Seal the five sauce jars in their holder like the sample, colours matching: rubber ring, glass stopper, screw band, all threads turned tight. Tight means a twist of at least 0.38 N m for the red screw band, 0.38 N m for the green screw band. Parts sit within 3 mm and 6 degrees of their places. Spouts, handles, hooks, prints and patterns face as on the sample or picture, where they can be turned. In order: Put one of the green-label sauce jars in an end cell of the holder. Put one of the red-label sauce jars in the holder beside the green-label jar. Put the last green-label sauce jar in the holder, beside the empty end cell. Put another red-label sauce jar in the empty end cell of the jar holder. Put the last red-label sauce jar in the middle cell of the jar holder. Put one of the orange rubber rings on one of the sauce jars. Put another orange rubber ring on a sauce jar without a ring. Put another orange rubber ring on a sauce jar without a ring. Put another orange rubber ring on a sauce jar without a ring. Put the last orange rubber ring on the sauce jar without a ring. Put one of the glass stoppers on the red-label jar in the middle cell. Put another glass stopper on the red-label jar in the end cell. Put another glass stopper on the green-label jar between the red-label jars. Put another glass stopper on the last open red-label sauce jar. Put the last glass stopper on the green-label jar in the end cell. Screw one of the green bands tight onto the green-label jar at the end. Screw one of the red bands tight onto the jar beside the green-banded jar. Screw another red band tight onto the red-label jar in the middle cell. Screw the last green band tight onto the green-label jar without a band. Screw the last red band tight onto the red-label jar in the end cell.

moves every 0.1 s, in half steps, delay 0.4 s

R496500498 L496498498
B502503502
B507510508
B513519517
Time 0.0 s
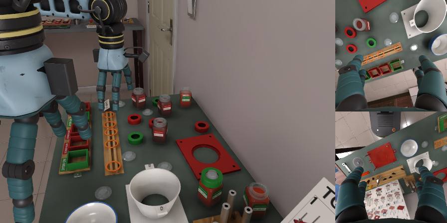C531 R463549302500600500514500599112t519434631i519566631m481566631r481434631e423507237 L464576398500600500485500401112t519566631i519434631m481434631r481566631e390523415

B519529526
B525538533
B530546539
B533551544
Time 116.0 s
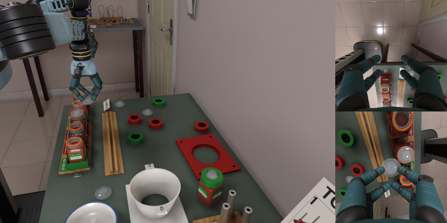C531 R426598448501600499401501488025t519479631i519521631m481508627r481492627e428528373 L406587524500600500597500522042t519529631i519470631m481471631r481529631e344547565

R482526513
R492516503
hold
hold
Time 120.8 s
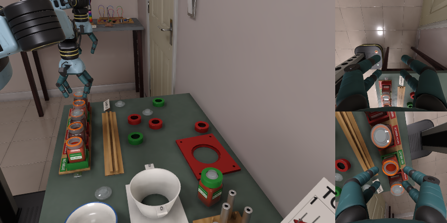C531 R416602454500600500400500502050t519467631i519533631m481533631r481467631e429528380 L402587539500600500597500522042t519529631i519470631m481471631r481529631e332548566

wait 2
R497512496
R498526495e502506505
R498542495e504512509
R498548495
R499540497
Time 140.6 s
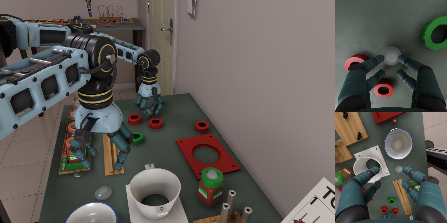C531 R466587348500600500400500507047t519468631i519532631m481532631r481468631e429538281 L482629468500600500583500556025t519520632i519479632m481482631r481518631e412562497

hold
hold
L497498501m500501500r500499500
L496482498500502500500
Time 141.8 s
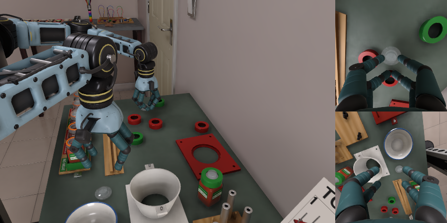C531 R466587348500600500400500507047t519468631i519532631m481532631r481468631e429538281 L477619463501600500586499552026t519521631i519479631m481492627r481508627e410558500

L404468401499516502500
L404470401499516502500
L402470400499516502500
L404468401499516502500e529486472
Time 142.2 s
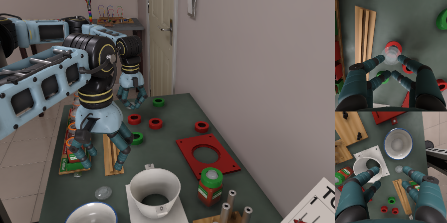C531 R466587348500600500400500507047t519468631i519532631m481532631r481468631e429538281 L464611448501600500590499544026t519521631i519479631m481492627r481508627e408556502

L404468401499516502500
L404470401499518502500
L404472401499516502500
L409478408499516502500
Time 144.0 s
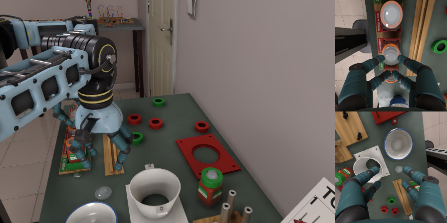C531 R466587348500600500400500507047t519468631i519532631m481532631r481468631e429539281 L427603409500600500597500524026t519521631i519479631m481492627r481508627e422553485

L497516501
hold
hold
L497502501
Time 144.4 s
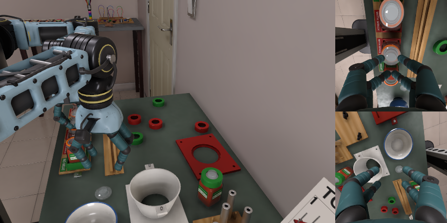C531 R466587348500600500400500508047t519468631i519532631m481532631r481468631e429539281 L427607409500600500597500524026t519521631i519479631m481492627r481508627e422555485

hold
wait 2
R487516522500494500500t500505500i500494500m500495500r500505500 L499500502
R474534547500486500500 L499496502t500494498i500510496m500496501r500504501
R459558573500476500500t500505500i500494500m500495500r500505500 L498480504t500500499i500502499m500488503r500511503
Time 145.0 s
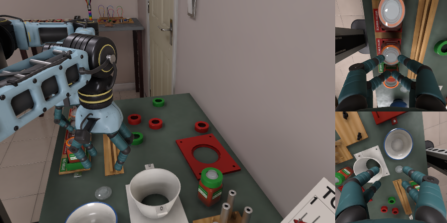C531 R466587348500600500400500507047t519468631i519532631m481532631r481468631e429539281 L427608409500600500597500524026t519521631i519479631m481492627r481508627e422555485

R453574590500470500500t500505500i500495500m500495500r500506500 L500464513t500504500i500496500m500484504r500516504
R450592591500468500500t500501500i500498499m500499500r500502499 L501450543t500506501i500493501m500486503r500514503
R454604584500466500500t500505499i500491498m500492498r500509498e565500563 L505446576
R462608564500468500500t500502500i500498500m500497500r500502500 L507450604
R471604546503472499500t500506499i500491498m500491498r500509498 L508456618
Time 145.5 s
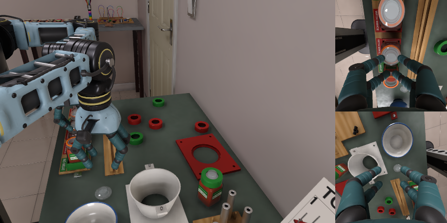C531 R463592353500600500400500502038t519473631i519527632m481528631r481473631e432538283 L427607409500600500597500524022t519519630i519481630m481488628r481512628e422555485

R480588526503480499500t500500501i500502501m500501501r500498501 L509462625
R489568513 L508466627
R495542506r500496501 L510468628
Rt500499500 L509468630
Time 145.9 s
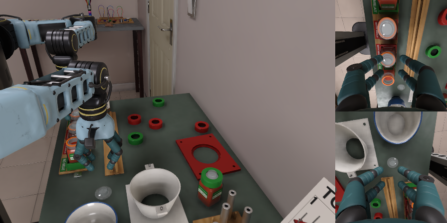C531 R457607366500600499401500485027t519477630i519521630m481522630r481479630e442538293 L428600418500600500597500524034t519525631i519475631m481475631r481525631e417552493

L511470631
L509470630
L511470631
L510472628
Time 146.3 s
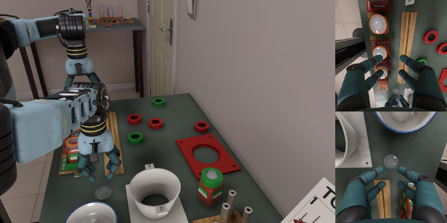C531 R455619369500600500403500476028t519478631i519522631m481522631r481478631e446542297 L430593439501600499597500524034t519525631i519475631m481475631r481525631e398550510

L509478621
L507486608502500501500
L506496583
L502506559
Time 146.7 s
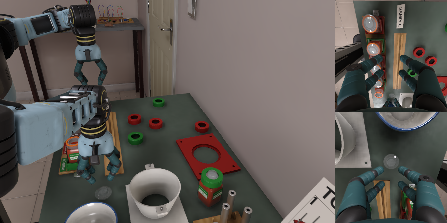C531 R455620369500600500403500476029t519477631i519522631m481523631r481477631e446542297 L432589459500600499597500524034t519525631i519475631m481475631r481525631e382549517

L501508534
hold
hold
hold
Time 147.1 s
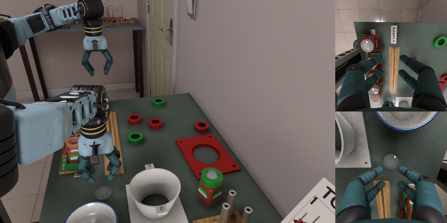C531 R455620369500600500403500476029t519477631i519522631m481523631r481477631e446542297 L433587474500600499597500524034t519525631i519475631m481475631r481525631e374549519

hold
hold
hold
R497500496 L499500497
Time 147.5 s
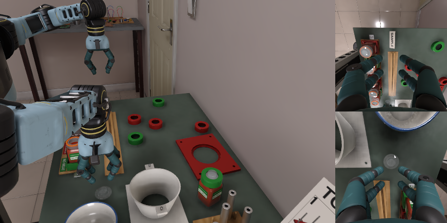C531 R455620369500600500403500476029t519477631i519522631m481523631r481477631e446542297 L434588478500600500597500524034t519525631i519475631m481475631r481525631e372550520

R498500495 L500500496
hold
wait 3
R498516499
R500534500
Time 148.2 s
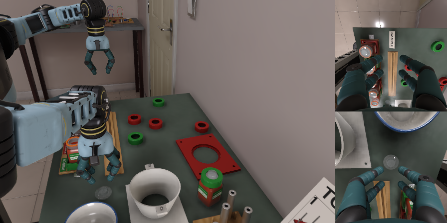C531 R455620369500600500403500476029t519477631i519522631m481523631r481477631e445542296 L434588478500600500597500524034t519525631i519475631m481475631r481525631e372550520

R500548500
R500552500e512514512 L498498499
R498542499
R498530499500498500500
R496516498
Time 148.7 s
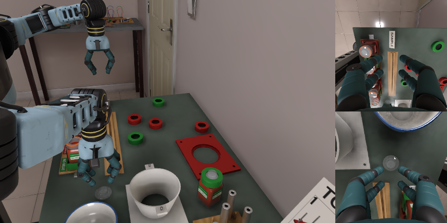C531 R455623369500600500403500476029t519477631i519522631m481523631r481477631e446543297 L434588478500600500597500524034t519525631i519475631m481475631r481525631e372550520

hold
hold
Rt500506500i500494500m500494500r500506500
Rt500504499i500497499m500497499r500503499
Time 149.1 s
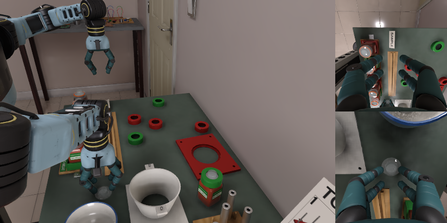C531 R455629369500600500403500476029t519477631i519522631m481523631r481477631e448545299 L434588478500600500597500524034t519525631i519475631m481475631r481525631e372550520

Rt500506498i500490497m500491497r500509497
Rt500509497i500485495m500487496r500513496
Rt500510497i500483494m500486495r500513495
Rm500491497r500509497
R498498499
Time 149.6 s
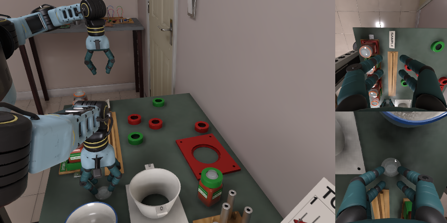C531 R455629369500600500403500475026t519479631i519521631m481520631r481480631e448545299 L434588478500600500597500524034t519525631i519475631m481475631r481525631e372550520

R498482499r500502500
R497460501
R491428509
R482404518
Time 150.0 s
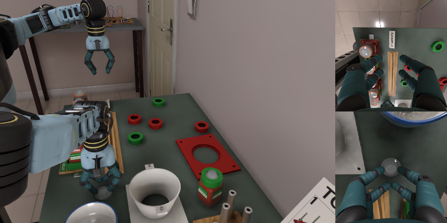C531 R455629369500600500403500475026t519479631i519521631m481507627r481493627e448545299 L434588478500600500597500524034t519525631i519475631m481475631r481525631e372550520

R467396535
R452400552e514448536
R437416569
R427432580
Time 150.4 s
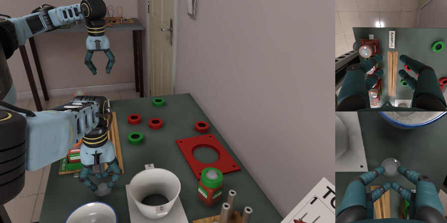C531 R455625369500600500403500475026t519479631i519521631m481507627r481493627e447543298 L434588478500600500597500524034t519525631i519475631m481475631r481525631e372550520

R418450589500502500500
R416464592
R418476589e528468614
R427486580e521476606
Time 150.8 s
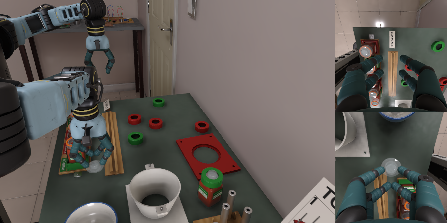C531 R448608378500600500403500475026t519479631i519521631m481507627r481493627e449534305 L434588478500600500597500524034t519525631i519475631m481475631r481525631e372550520

R443498561e513486587
R457508541e508498564
R475510523e505502536
R486506511
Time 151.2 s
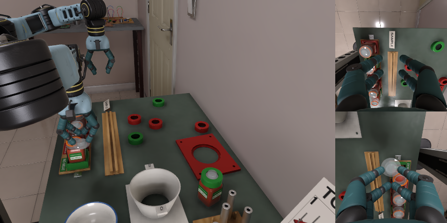C531 R436602392501600499403501476026t519479631i519521631m481507627r481493627e454529322 L434588478500600500597500524034t519525631i519475631m481475631r481525631e372550520

hold
hold
hold
hold
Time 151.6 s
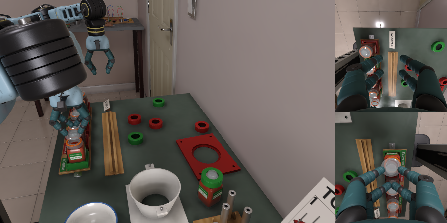C531 R430603398501600499403500476026t519479631i519521631m481507627r481493627e455528330 L434588478500600500597500524034t519525631i519475631m481475631r481525631e372550520

R499506497
R499514497
R499520497
R499522497
R499520497
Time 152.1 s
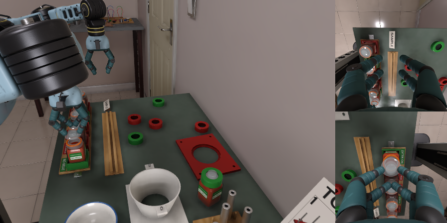C531 R429603399500600500403500476026t519479631i519521631m481507627r481493627e455529330 L434588478500600500597500524034t519525631i519475631m481475631r481525631e372550520

R499516497
hold
hold
hold
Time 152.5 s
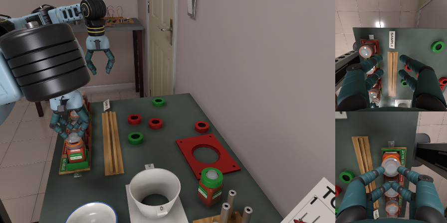C531 R429606399500600500403500476026t519479631i519521631m481507627r481493627e456530330 L434588478500600500597500524034t519525631i519475631m481475631r481525631e372550520

hold
Rm500499500r500501499 L521510504500486500500t500506500i500494500m500494500r500506500
R499494497t500507498i500488496m500503501r500497501 L547524510500470500500t500509500i500491500m500491500r500509500
R501480494t500500499i500497499m500512503r500488503 L574538517500452500500e551506492
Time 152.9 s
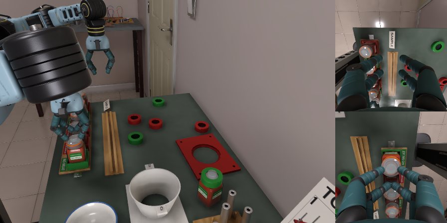C531 R429608399500600500403500476026t519479631i519521631m481507627r481493627e456531331 L434588478500600500597500524034t519525631i519475631m481475631r481525631e372550520

R509462487501502503500t500496500i500504500m500517504r500483504 L594548522500440500500
R526448461501508503500t500495500i500505500m500515503r500485503 L603554527501434498500i500498500r500502500
R546442434500512500500 L607556527503430499500
R561446410500516500500 L609556527503428499500
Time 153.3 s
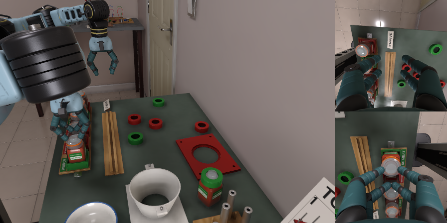C531 R429607399500600500403500476026t519479631i519521631m481510628r481490628e456530331 L439591480500600499593501536049t519533631i519468631m481468631r481532631e376551519

R570452394500518500500i500501500e450502366 L612558527503428499500
R575458390500520500500e442512369 L611558528502428496500
R578462389497520501500 L611558528502428496500
R578462389497520501500 L610558530502428496500
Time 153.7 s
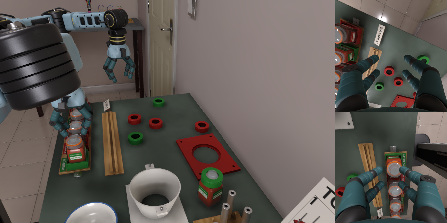C531 R435599391500600501402500481035t519474631i519525631m481525631r481476631e453529318 L456599484499600499575501566052t519534631i519466631m481466631r481534631e387553516

R578464387498520499500 L608558529502430496500
R577466386498520499500 L598558527504434497500
R577468386498520499500 L583556521504444497500
R573472393498518499500 L561550517504460497500
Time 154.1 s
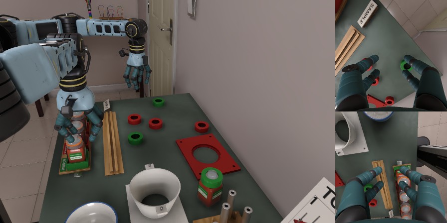C531 R447593375499600501400499492035t519474631i519525631m481525631r481475631e444531298 L473608488499600499545501589052t519534631i519466631m481466631r481534631e400556509

R565480405498516499500 L539540511
R548492426 L521526508501488498500
R533504447
R520508470
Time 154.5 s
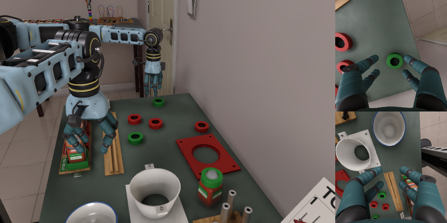C531 R459588358499600501400499502035t519474631i519525631m481525631r481475631e434537285 L487617492499600499515501599052t519534631i519466631m481466631r481534631e411559499

hold
R503502495 L498500499
hold
hold
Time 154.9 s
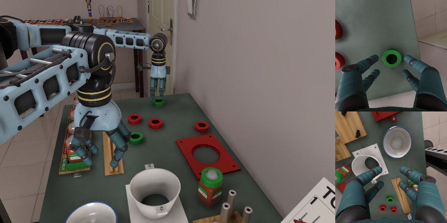C531 R466587348499600501400499506035t519474631i519525631m481525631r481475631e429540281 L490620493499600500510500599052t519534631i519466631m481466631r481534631e414561496

L497516501
L498534504501500498500
L498550504
L499552502
L497542501
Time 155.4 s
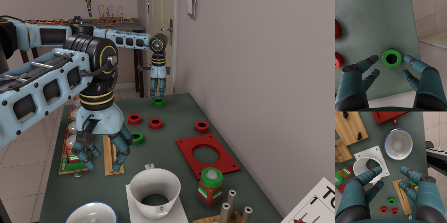C531 R466588347500600501400500506035t519474631i519525631m481525631r481475631e429541281 L490621493500600500510500599052t519534631i519466631m481466631r481534631e414561496

L497530501
hold
hold
hold
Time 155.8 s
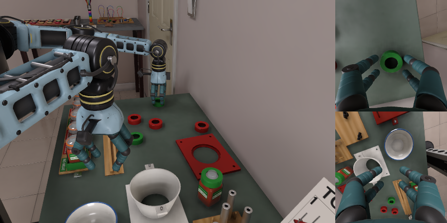C531 R466588347500600501400500506035t519474631i519525631m481525631r481475631e429541281 L490628493500600500510500599052t519534631i519466631m481466631r481534631e414563495

hold
hold
hold
hold
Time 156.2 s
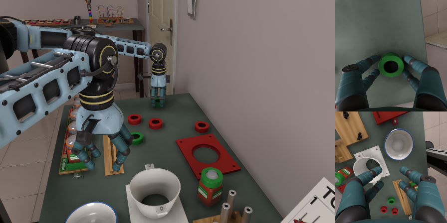C531 R466588347500600501400500506035t519474631i519525631m481525631r481475631e429541281 L490631493500600500510500599052t519534631i519466631m481466631r481534631e414565495

L496498500
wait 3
Lt499494500i500506500m500506500r500494500
Lt499488500i500512500m500512500r500488500
Lt500491500i500509500m500509500r500491500
Lt500494498i500509498m500509498r500491498
Lt500488495i500520493m500521493r500481493
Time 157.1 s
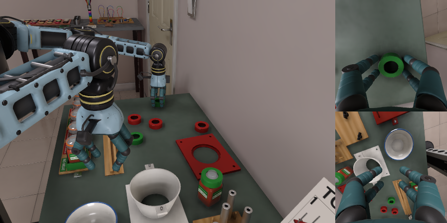C531 R466588347500600501400500506035t519474631i519525631m481525631r481475631e429541281 L490630493500600500510500599051t519534631i519466631m481466631r481534631e414565495

Lt500480493i500531487m500532487r500469488
L497496501t500480493i500531487m500532487r500469487
L496480496m500531487
L489464486500502500500
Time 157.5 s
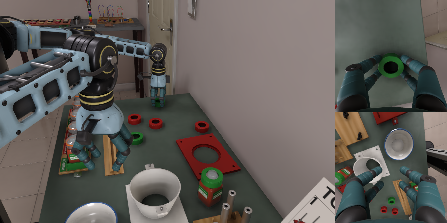C531 R466588347500600501400500506035t519474631i519525631m481525631r481475631e429541281 L490630493500600500510500599037t519526631i519473631m481473631r481527631e414565495

L473450460t499482494
L454444430500504500500e471476537
Re501492503 L440448405499506502500
L432454390497506501500
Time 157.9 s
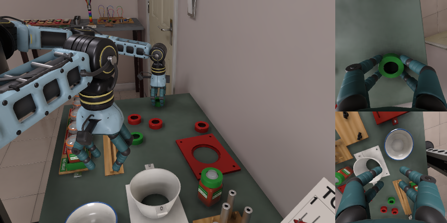C531 R466588347500600501400500506035t519474631i519525631m481525631r481475631e429541281 L490629493500600500510500599034t519525630i519475631m481475631r481526631e413564496

L428460384497506501500
L426462383497506501500
L425464382499506502500
L425464382499506502500
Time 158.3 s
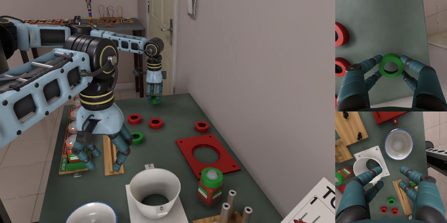C531 R466588347500600501400500506035t519474631i519525631m481525631r481475631e429541281 L485622485501600501512499599034t519525630i519475631m481474631r481526631e410561500

L425466380499506502500
L425466380499506502500
L427466381499506502500
L427464381499508502500
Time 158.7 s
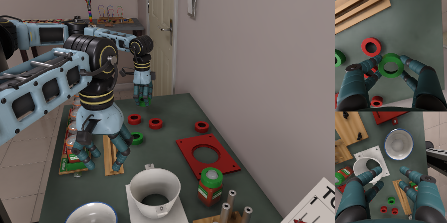C531 R466588347500600501400500506035t519474631i519525631m481525631r481475631e429540281 L473616465501600500516499599034t519525630i519475631m481474631r481526631e406560504

L427464381
L425466380497506501500
L425466380497506501500
L425466380497506501500
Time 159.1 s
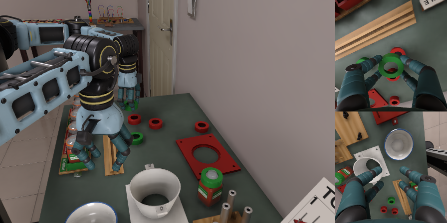C531 R466588347500600501400500506035t519474631i519525631m481525631r481475631e429540281 L462610447501600501519499598034t519525630i519475631m481474631r481526631e409559501

L426464383499508502500
L426466383
L426468383499506502500
L426472383497506501500
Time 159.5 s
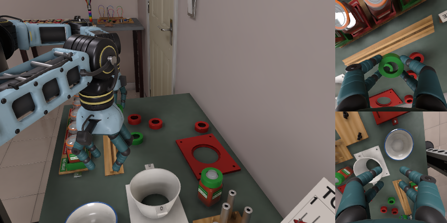C531 R466588347500600500400500506035t519474631i519525631m481525631r481475631e429540281 L451605429501600500522499598034t519525630i519475631m481474631r481526631e416558494

L431482392497506501500
L438496404497506501500
L454512430
L469520455
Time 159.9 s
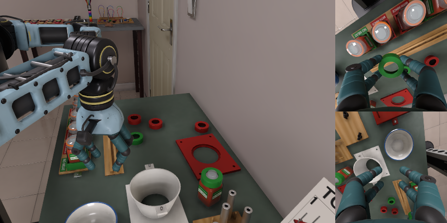C531 R466588347500600500400500506035t519474631i519525631m481525631r481475631e429540281 L440600410500600501525499597034t519525630i519475631m481474631r481526631e424556482

L482518478
L491512491
hold
hold
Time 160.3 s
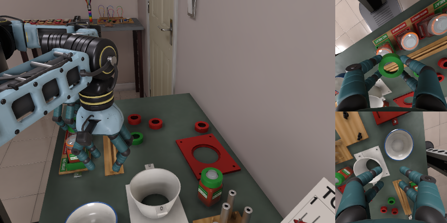C531 R466588347500600501400500506035t519474631i519525631m481525631r481475631e429540281 L432600396500600500528500596034t519525630i519475631m481474631r481526631e428556471

hold
hold
hold
hold
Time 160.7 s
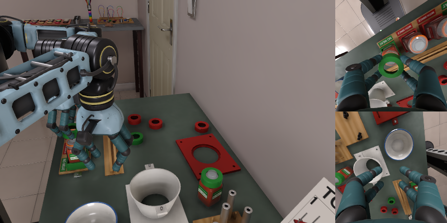C531 R466588347500600501400500506035t519474631i519525631m481525631r481475631e429540281 L430602394500600500528500596034t519525630i519475631m481474631r481526631e428557470

L498500504
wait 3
L497506501
L498516499503500499500
L498522499
L498524499
L498520499
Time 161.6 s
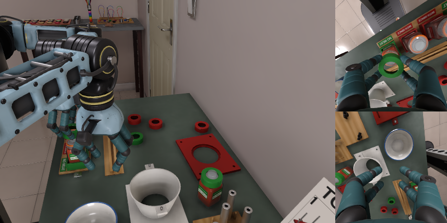C531 R466588347500600501400500506035t519474631i519525631m481525631r481475631e429540281 L430602394500600499528501596034t519525630i519475631m481474631r481526631e428557470

L497518501
L497514501
L497510501
L497506501
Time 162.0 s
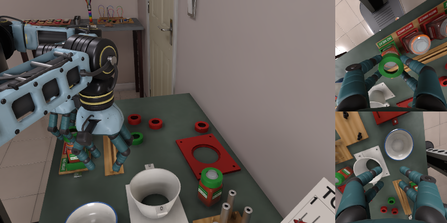C531 R466588347500600501400500506035t519474631i519525631m481525631r481475631e429540281 L430605394500600501528499596034t519525630i519475631m481474631r481526631e428559469

L499506502
hold
L499504502
L497504501
